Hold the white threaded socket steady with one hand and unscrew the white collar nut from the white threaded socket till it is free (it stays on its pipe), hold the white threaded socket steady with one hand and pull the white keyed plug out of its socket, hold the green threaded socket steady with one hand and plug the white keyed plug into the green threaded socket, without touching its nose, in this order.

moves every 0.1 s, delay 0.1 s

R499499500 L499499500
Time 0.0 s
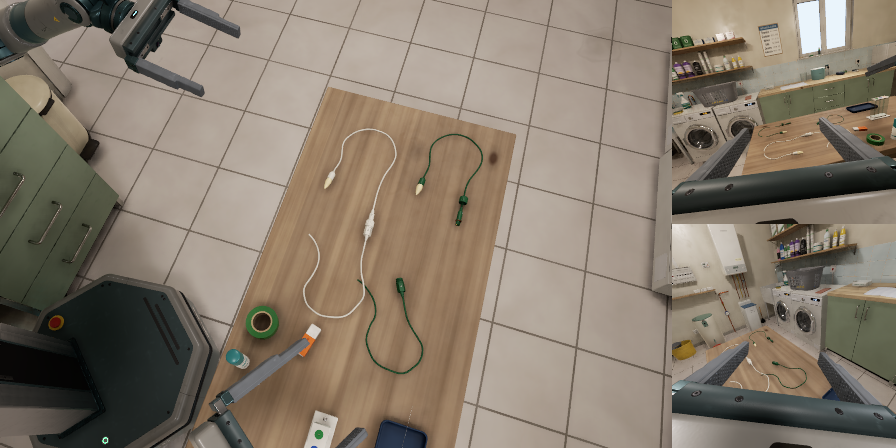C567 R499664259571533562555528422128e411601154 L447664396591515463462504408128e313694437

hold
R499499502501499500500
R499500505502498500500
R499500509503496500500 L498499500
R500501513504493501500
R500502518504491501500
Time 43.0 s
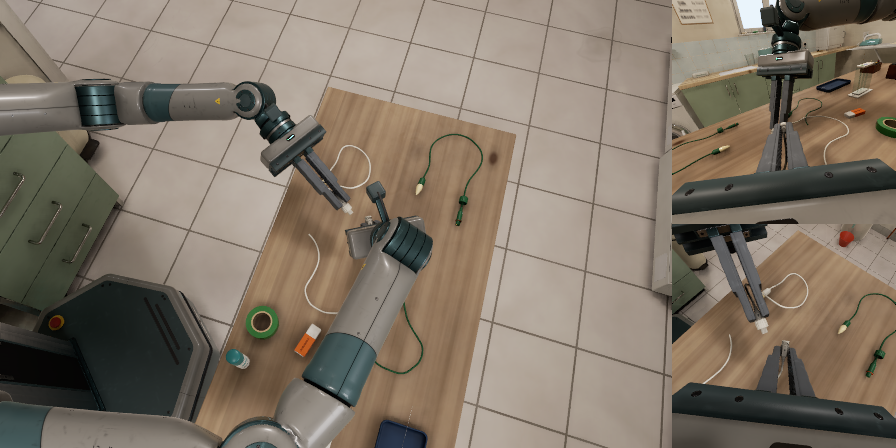C567 R516720339491588547598500519015e476655236 L503708346566529431427500431009e374700399

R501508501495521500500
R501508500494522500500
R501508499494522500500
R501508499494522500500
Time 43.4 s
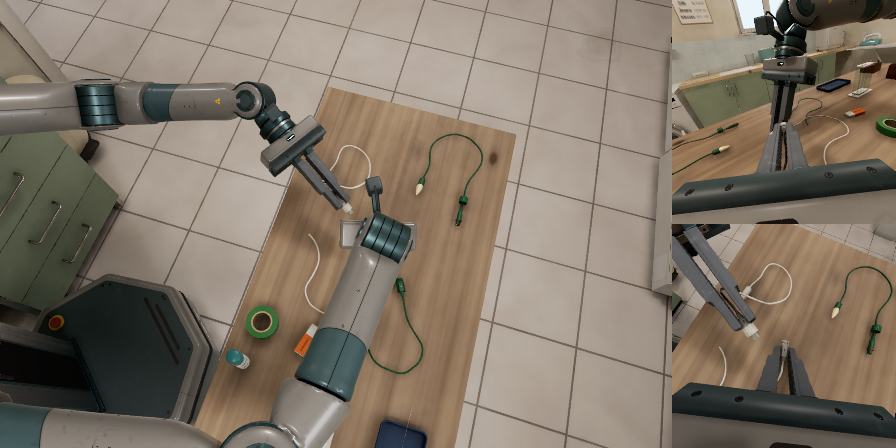C567 R517723339502591542600500494015e476654235 L503708346566529431427500431009e374700399

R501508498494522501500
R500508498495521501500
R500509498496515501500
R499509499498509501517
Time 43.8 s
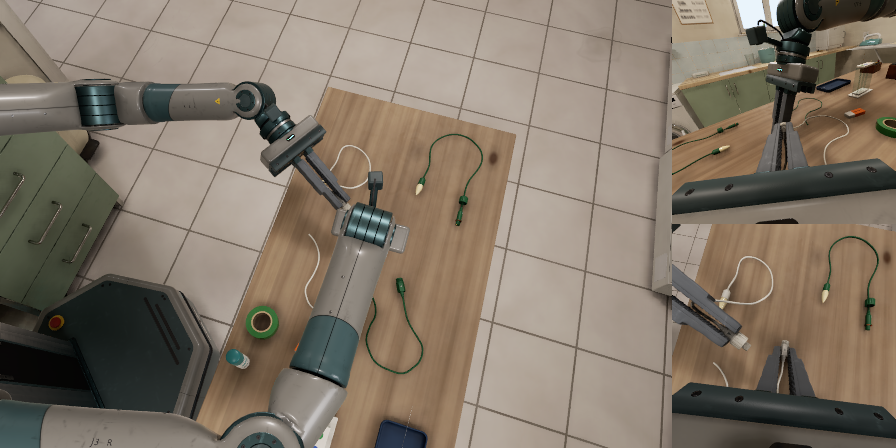C567 R518726338511593534595500470015e476653238 L503708346566529431427500431009e374700399

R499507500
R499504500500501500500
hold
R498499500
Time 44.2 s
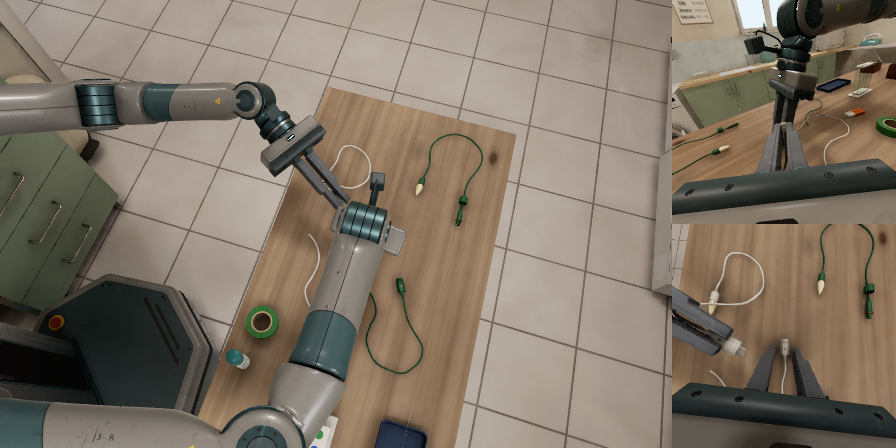C567 R518729338512594532593500462032e476654239 L503708346566529431427500431009e374700399

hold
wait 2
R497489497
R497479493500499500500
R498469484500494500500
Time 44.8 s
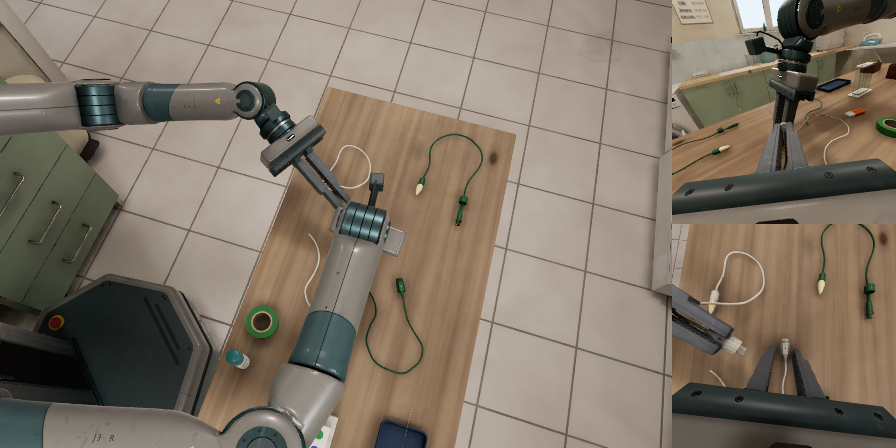C567 R518729338513594532593500462032e476654238 L503708346566529431427500431009e374700399

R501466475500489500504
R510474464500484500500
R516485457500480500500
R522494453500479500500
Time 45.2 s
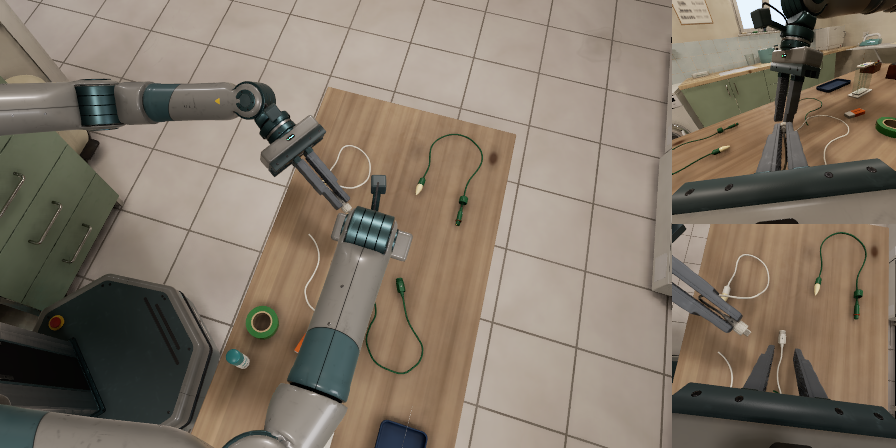C567 R519719331510594533596500472036e476650231 L503708346566529431427500431009e374700399

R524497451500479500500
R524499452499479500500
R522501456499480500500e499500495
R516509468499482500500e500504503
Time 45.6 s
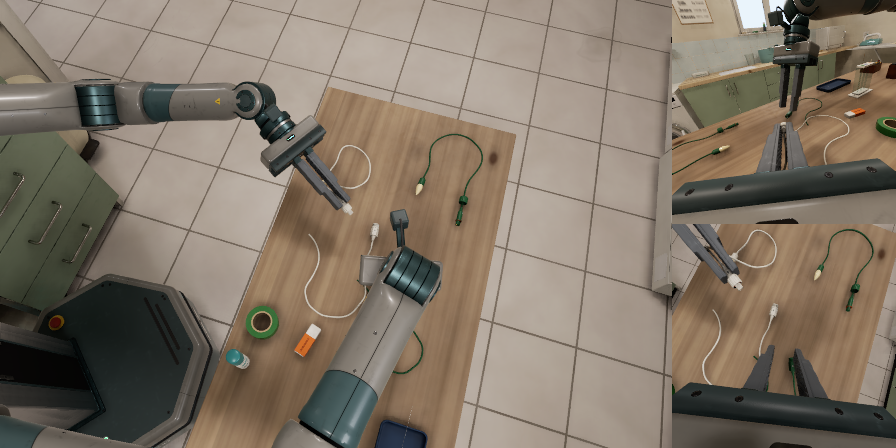C567 R527718315501594534600500496036e474650224 L503708346566529431427500431009e374700399

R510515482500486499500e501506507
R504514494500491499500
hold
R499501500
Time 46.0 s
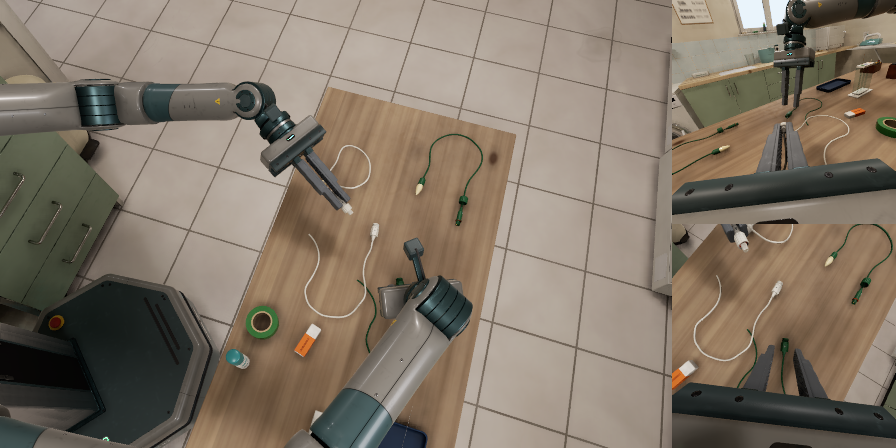C567 R532722307495594534599500513036e474651224 L503708346566529431427500431009e374701399

hold
hold
hold
R499508504500500500492
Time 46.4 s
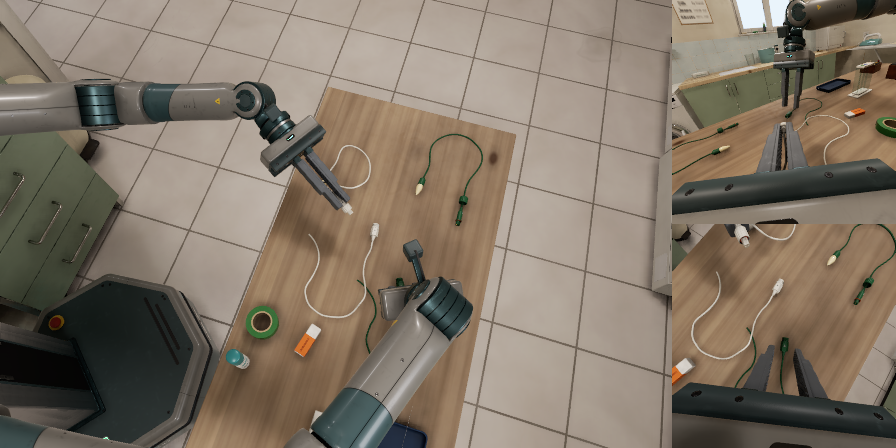C567 R532722307495594534599500514036e474651224 L503708346566529431427500431009e374700399

R498516507
R498520508
R498516506
R498509504500500500500
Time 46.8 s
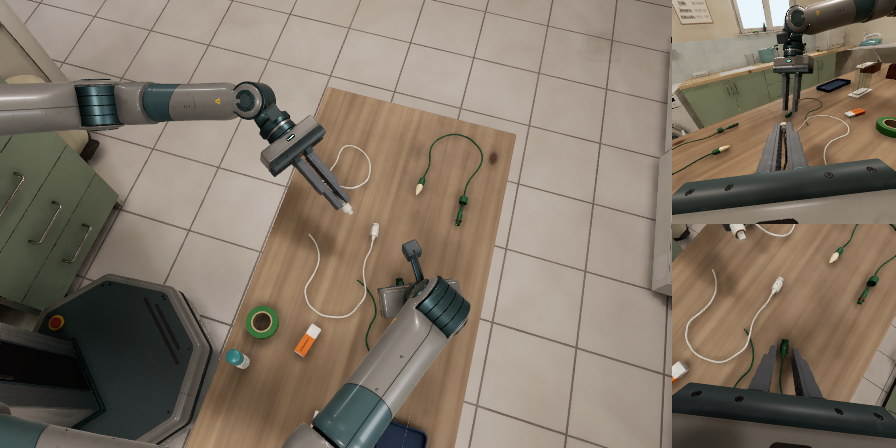C567 R532727309495594534599500515028e474653226 L503708346566529431427500431009e374700399

hold
hold
R498500501500500500472
hold
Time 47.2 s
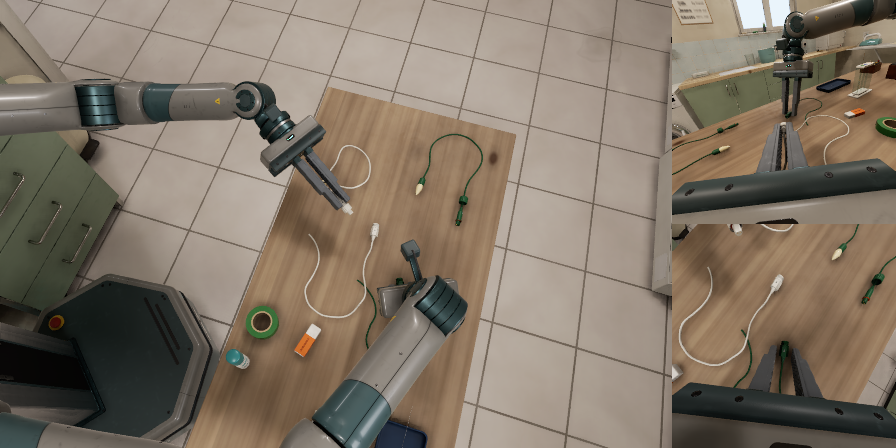C567 R532729309495594534599500515028e474655227 L503708346566529431427500431009e374700399

hold
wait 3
R498490501501498500500
R497480502502495501500
R494469507505489501500
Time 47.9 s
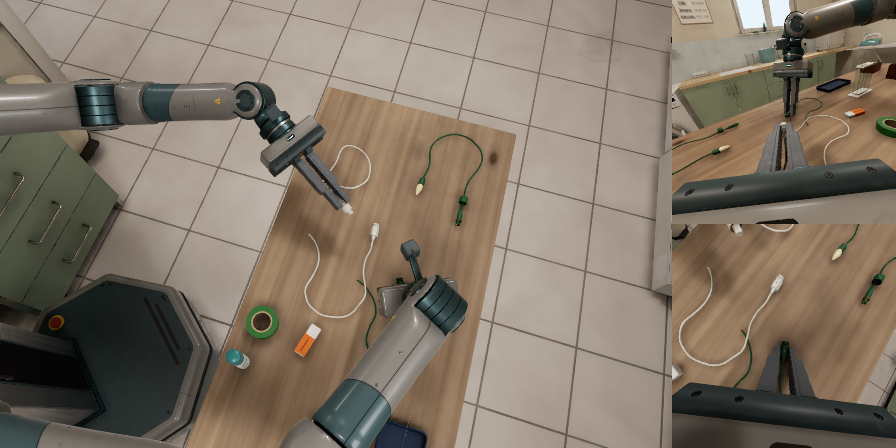C567 R531729309495594534599500515015e474655227 L503708346566529431427500431009e374701399

R489465513507484502500
R482470523509480502500
R477478530509479503500
R474486535509478504500
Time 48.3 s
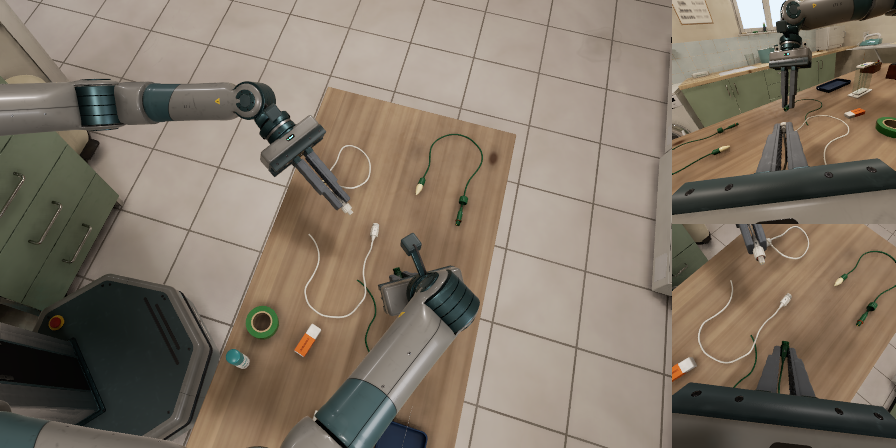C567 R529719313488591539595500530015e475652228 L503708346566529431427500431009e374700399

R473490537509479504500
R472491537508479505500
R472491536508479505500 L498500501
R474492532507481505500 L497504501499500499500
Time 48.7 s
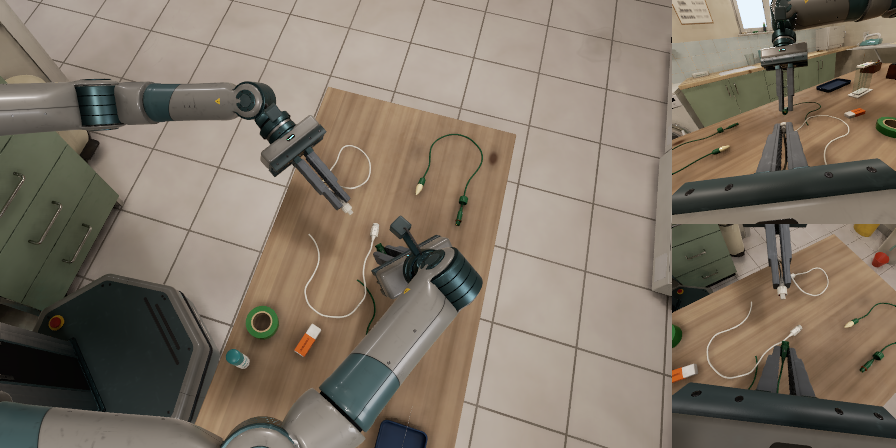C567 R521715325473586543585500552015e476654237 L503708346566529431427500431009e374700399

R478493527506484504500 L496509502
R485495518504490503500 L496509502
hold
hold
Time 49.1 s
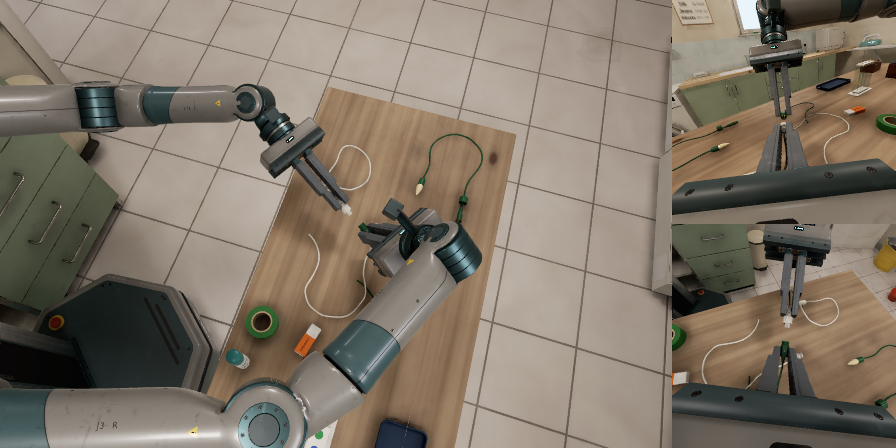C567 R514713334461581542573500568015e476655248 L502710346566528430427500431009e373702399

hold
hold
hold
L501498498497500497500
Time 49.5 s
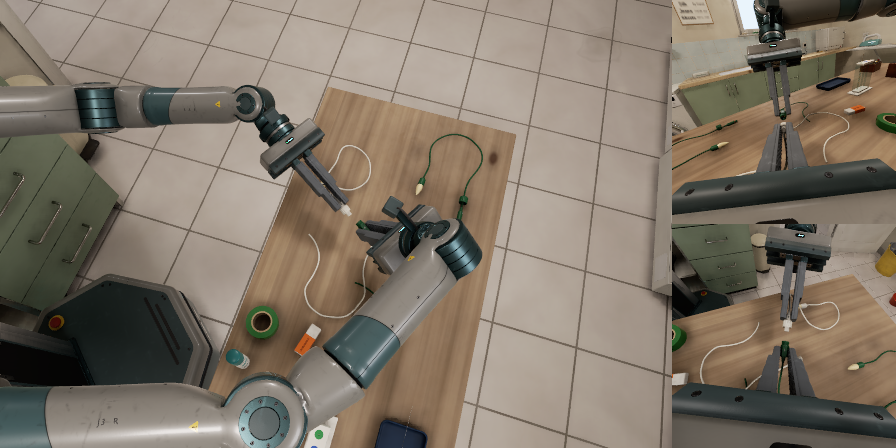C567 R513713335459581543573500569015e476655249 L502711346566528430427500431009e373702399

L503498495495500494500
L504498493493500493500
L504498494493500493500
R498498500 L504498495495499495500
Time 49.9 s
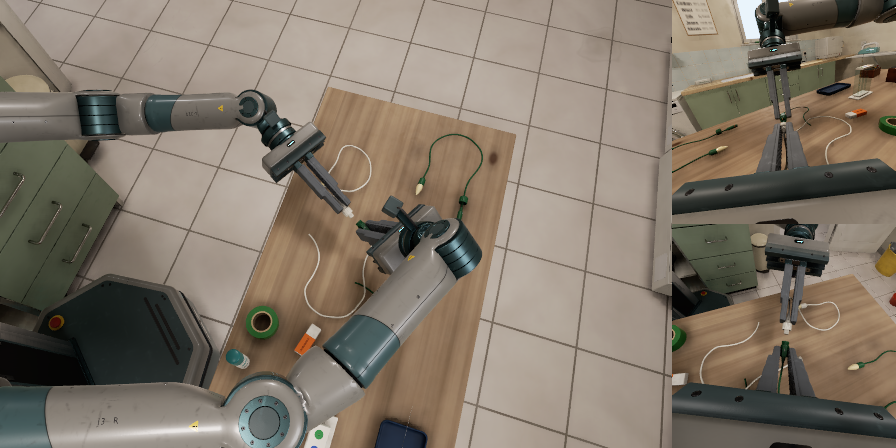C567 R513713335460581543573500569015e476655249 L503711345567520429427501431009e373705395

L504499496497499497500
L503498495
L503499495499500499500
L502499496
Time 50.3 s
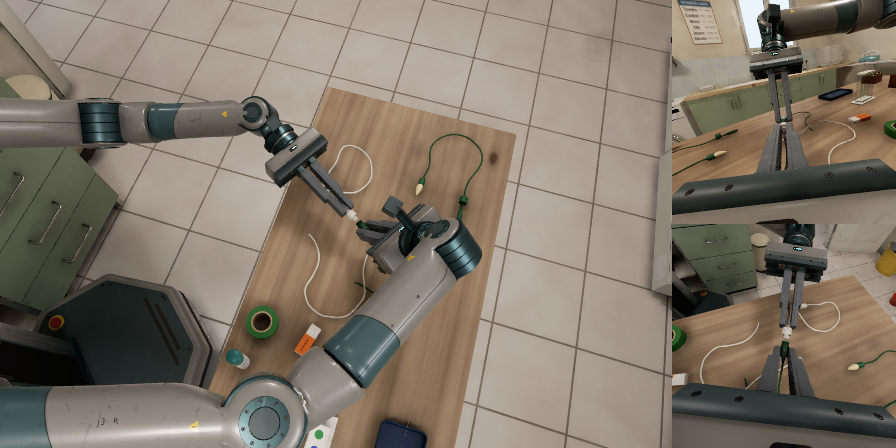C567 R513713335460581543573500569015e476655249 L505711343568516429428501431009e373707392

L502499496
L502499496
L502499496
L502499496
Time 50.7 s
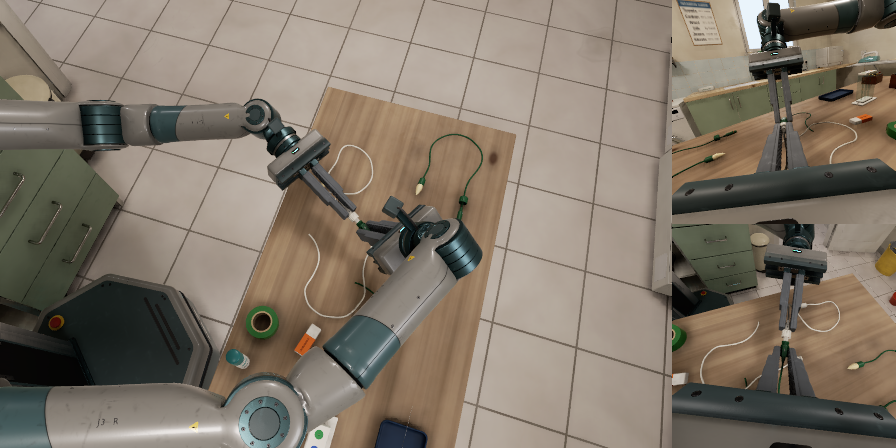C567 R513713335460581542573500569015e476655249 L506711342568515428428501431009e374707390

R497498501500499500500
hold
hold
hold
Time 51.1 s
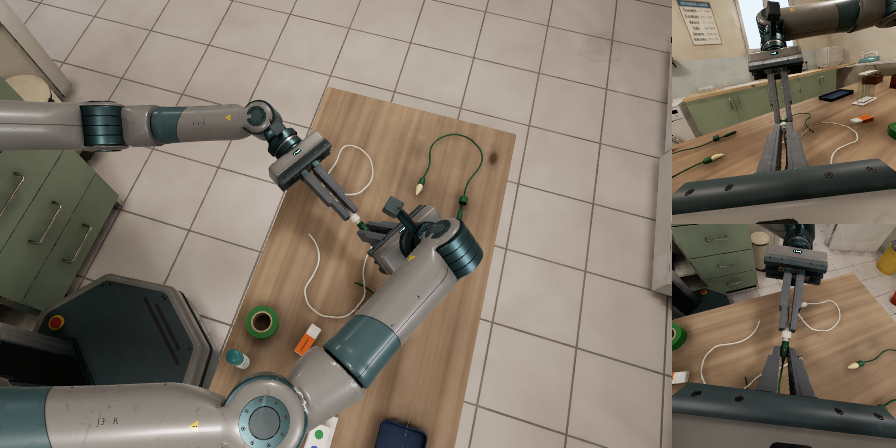C567 R514713334460581542573500569015e476655249 L507711342568515428428501431009e375706389

L502499496499500501500
L504500494
L506500492501500500500
L506500491503500498500
L506500491501500499500
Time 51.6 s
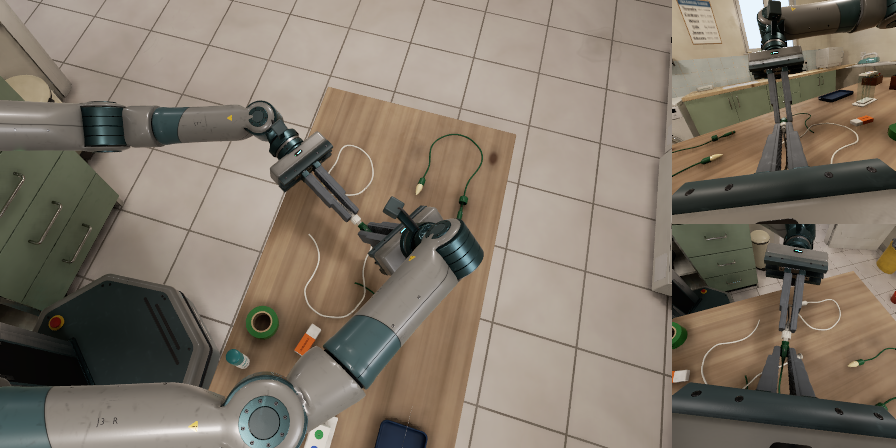C567 R514713334461582542573500569015e476655249 L507711341568515428427500431009e376706389

L506500492499499501500
hold
L503499494500499500500
L499499498
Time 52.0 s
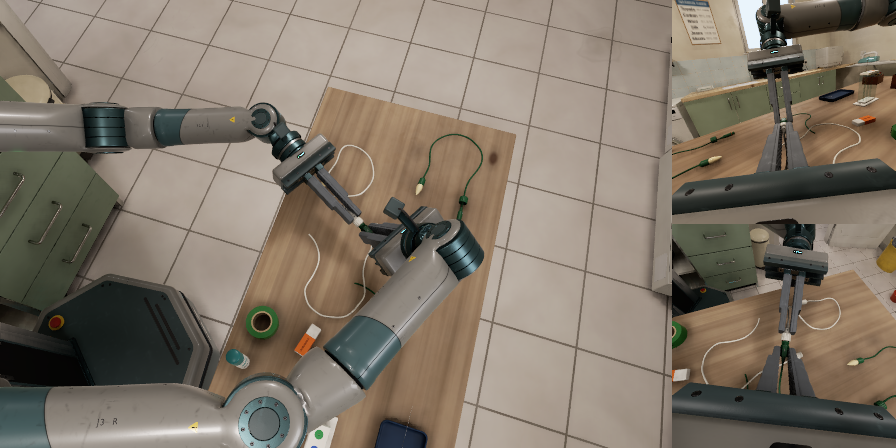C567 R514713334461582541573500568015e476655249 L509711340568515428427500431009e377705388

L496498502
L494497504
L493497505
hold
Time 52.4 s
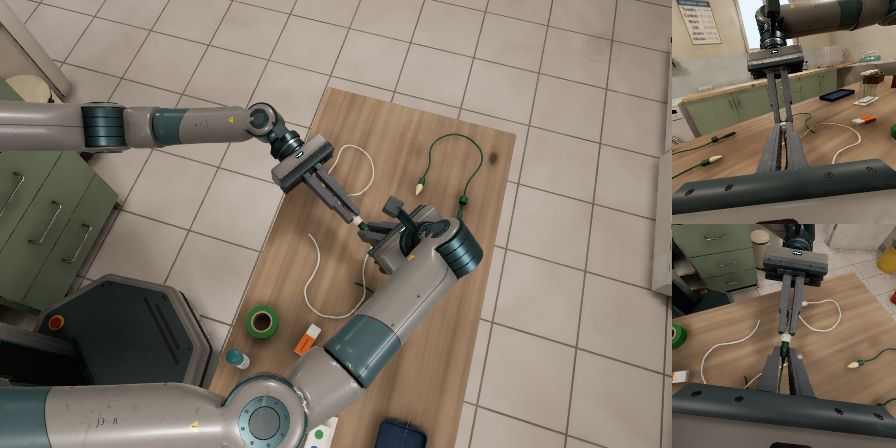C567 R514713334460582542573500569015e476655249 L508711340568515429428501431009e376706389

hold
hold
hold
L498498502500500500531
hold
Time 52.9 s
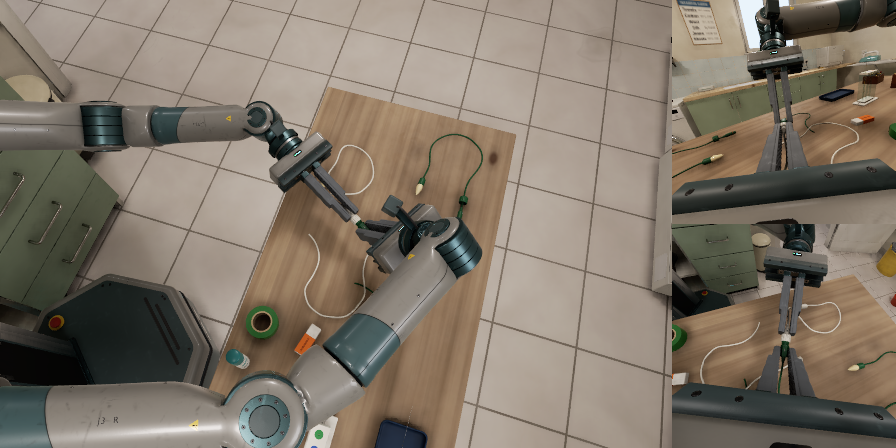C567 R513713335459581542572500569015e476655250 L507711341568515429428501431009e375706389

hold
hold
L498494500
L497485500
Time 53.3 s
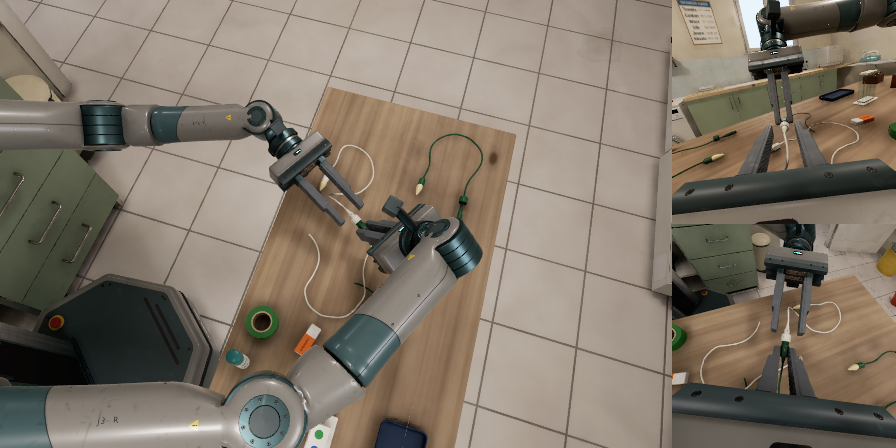C567 R513713335459581542572500569015e476655250 L507711342568515429428501431040e375706390

L495475504
L490466509
R501498496500503499500 L485461515
R508498488499508498500 L479460521
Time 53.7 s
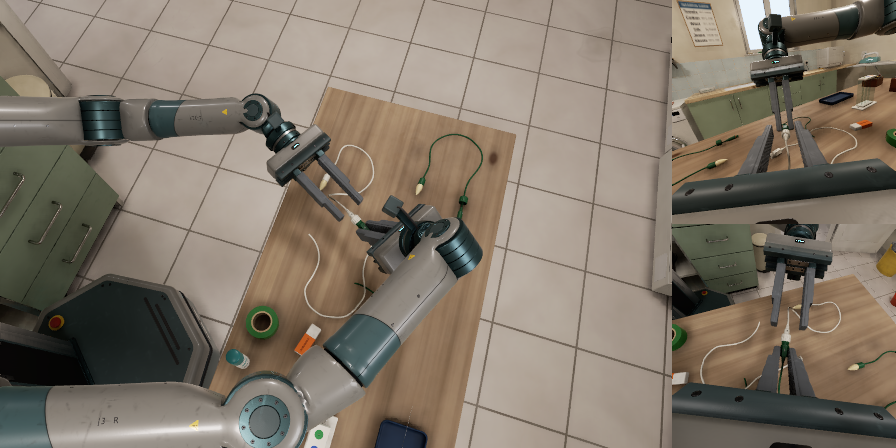C567 R513713335459581542572500569015e476655250 L506705342568515429428501431040e375704393

R515497479498513498500 L476463523
R520495472497517498500 L477469522
R523495468497520498500 L482477517
R525495466496521497500 L489486510
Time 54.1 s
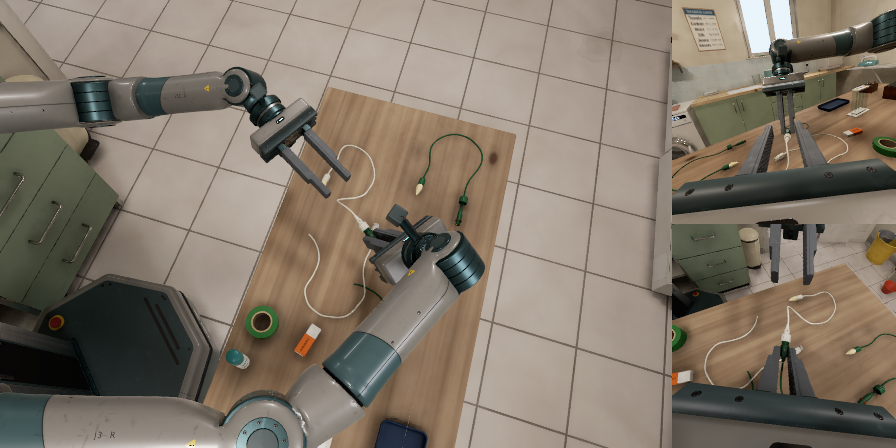C567 R517713329466583545580500560015e476655242 L499693349569516429428501431040e370702403

R525499466496521497500
R525504467496521498500
R521514471496521498500
R516524479495521498500
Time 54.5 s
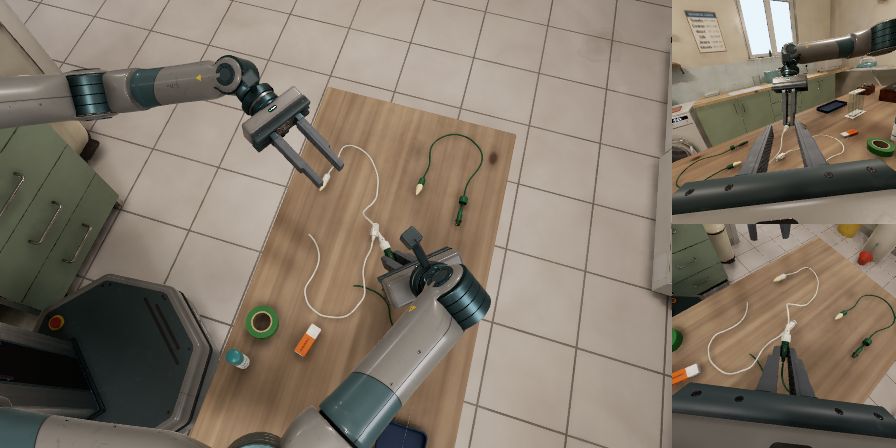C567 R526712318480586548592500539015e475653230 L497690352568515429428501431040e368701406

R510532487495521499500e496508487
R505534494496520499500e497508491
R502530498497515499500
R500522499498509499500
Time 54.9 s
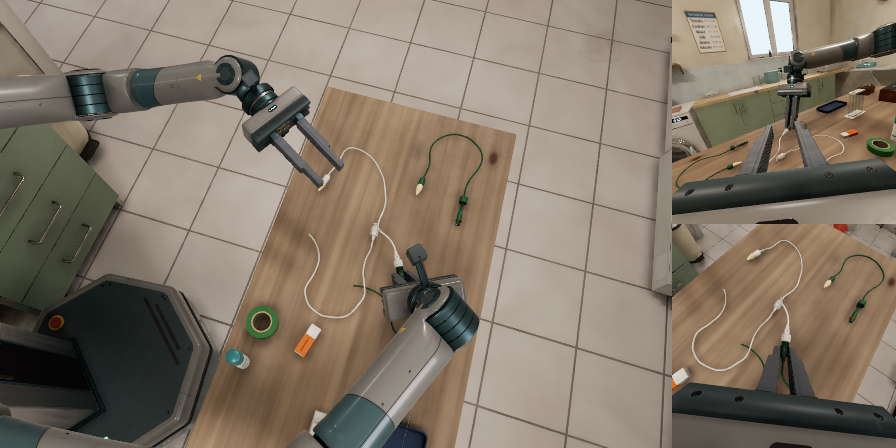C567 R531722313492588546599501516015e474655223 L497690352568515429428501431040e368701405

R499514500499504499519
hold
hold
R498499500500500500500
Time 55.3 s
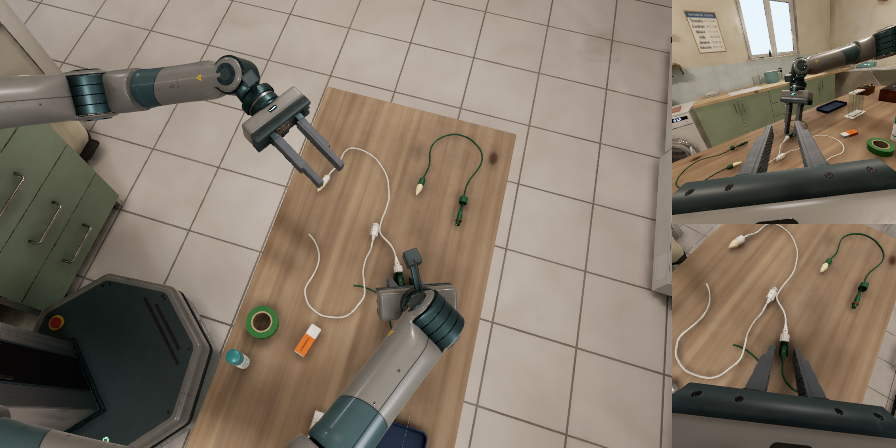C567 R531728312496589545600500508034e473657222 L497690352568515429428501431040e368701405

hold
hold
R499498500
hold
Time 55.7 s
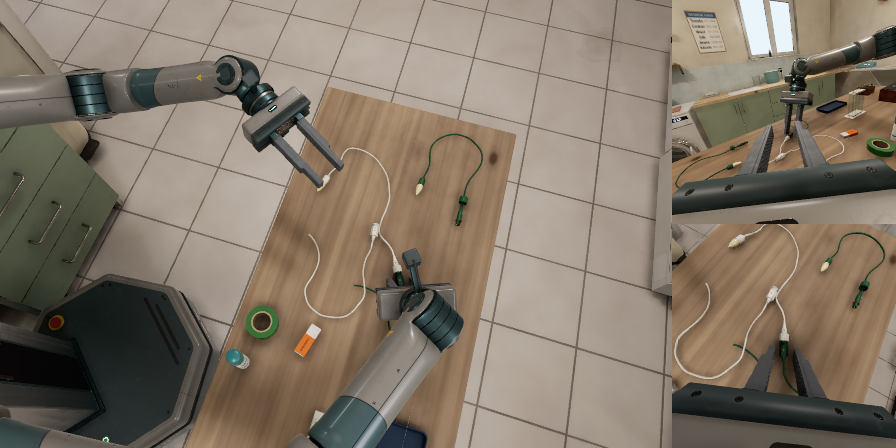C567 R531729312496589545600500508034e473657222 L497690352568515429428501431040e368701405

hold
R499488495
R499476489
R500461481
